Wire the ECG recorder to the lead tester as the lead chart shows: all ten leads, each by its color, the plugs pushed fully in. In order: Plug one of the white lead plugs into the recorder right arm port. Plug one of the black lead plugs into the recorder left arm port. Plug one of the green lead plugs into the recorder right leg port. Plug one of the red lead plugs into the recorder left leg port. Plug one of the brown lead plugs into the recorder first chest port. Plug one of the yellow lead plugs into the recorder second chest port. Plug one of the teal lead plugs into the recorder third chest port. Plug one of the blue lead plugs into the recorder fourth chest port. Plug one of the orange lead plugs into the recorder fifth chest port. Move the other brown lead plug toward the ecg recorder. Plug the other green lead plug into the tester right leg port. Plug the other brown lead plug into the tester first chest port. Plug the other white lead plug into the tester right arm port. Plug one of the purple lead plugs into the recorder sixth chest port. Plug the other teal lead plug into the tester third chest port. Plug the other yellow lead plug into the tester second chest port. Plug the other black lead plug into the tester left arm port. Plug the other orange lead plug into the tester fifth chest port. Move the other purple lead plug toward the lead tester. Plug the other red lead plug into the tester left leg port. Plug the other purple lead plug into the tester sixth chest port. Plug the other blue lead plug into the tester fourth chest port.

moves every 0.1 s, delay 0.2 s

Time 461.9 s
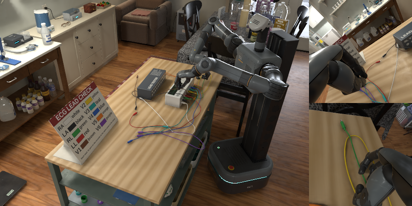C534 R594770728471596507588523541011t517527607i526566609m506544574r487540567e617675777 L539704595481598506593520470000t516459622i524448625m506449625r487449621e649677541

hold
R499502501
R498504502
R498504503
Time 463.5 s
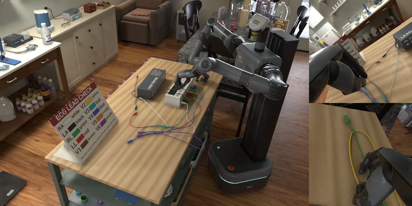C534 R592777730471596507588524541011t517527607i526565608m506544574r487540567e614677776 L540704595481598506593520470000t516459622i524448625m506449625r487449621e649677541

Ri500501501
hold
hold
hold
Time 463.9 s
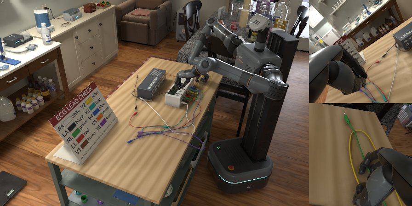C534 R592777730471596507588523542011t517527607i526565609m506544574r487540567e614677776 L540704595481598506593520470000t516459622i524448625m506449625r487449621e649677541

hold
R497501505
R494502511
R491502516
R489502519
R487502523
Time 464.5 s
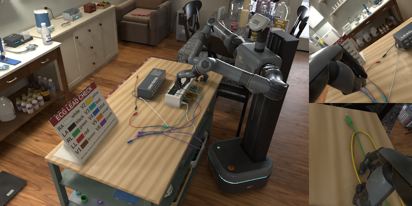C534 R591777732471596507588524542010t517527607i526565608m506544574r487540567e615677776 L540704595481598506593520470000t516459622i524448625m506449625r487449621e649677541

R485501526i500502501
R485501527
R485502528
R484502529
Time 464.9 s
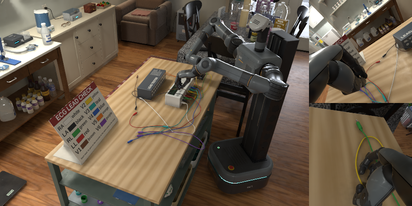C534 R586777741471596506588524541010t517527607i526565608m506544574r487540567e621677779 L540704595481598506593520470000t516459622i524448625m506449625r487449621e649677541

R483501530i500502502
R481501529i500503502
R480501529
R479502529
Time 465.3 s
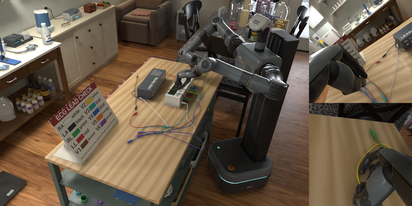C534 R579777753471596506588524541010t517527607i526565608m506544574r487540567e625677780 L540704595481598507593520470000t516459622i524448625m506449625r487449621e649677541

R477502530
R476502530
R475502530
R475502530
